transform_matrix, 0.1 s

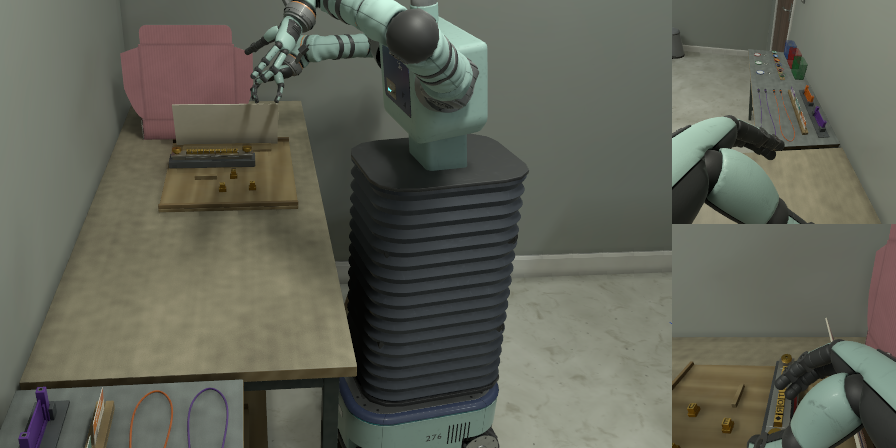R 351 -349 194, 29 68 -67, 92 -40 -1, 44, tips 12 11 105, 18 67 105, 4 68 105. L 483 234 459, 76 -17 -63, -2 -97 24, 81, tips 13 10 103, 18 -89 104, 3 -89 105. Base. Camera 719 1662 860, -25 -85 -46, -96 26 2
right matrix: 0.279 0.915 0.291 0.351 0.611 -0.403 0.682 -0.349 0.741 -0.012 -0.671 0.194; gripper: 0.044; thumb: 0.012 0.011 0.105; index: 0.018 0.067 0.105; middle: 0.004 0.068 0.105
left matrix: 0.648 -0.019 0.762 0.483 0.171 -0.971 -0.170 0.234 0.742 0.240 -0.625 0.459; gripper: 0.081; thumb: 0.013 0.010 0.103; index: 0.018 -0.089 0.104; middle: 0.003 -0.089 0.105
base: 0.000 0.000 0.000

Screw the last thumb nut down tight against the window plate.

right matrix: 0.218 0.926 0.309 0.346 0.537 -0.378 0.754 -0.353 0.815 0.002 -0.580 0.210
left matrix: 0.649 -0.019 0.761 0.484 0.171 -0.970 -0.170 0.234 0.741 0.240 -0.627 0.458
